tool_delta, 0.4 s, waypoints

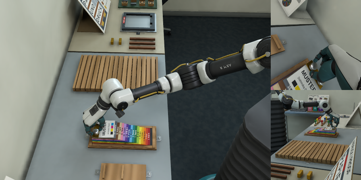R -172 966 647, 0 100 0, -89 0 -46, 16, tips 14 25 125, 17 67 126, 7 45 70, -10 41 62, -22 41 56. Base. Camera 1853, 0 74 68, 100 0 0

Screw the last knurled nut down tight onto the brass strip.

R500500500500500500484t489512499i511488499m500500500r500500500l501500500 B500500500
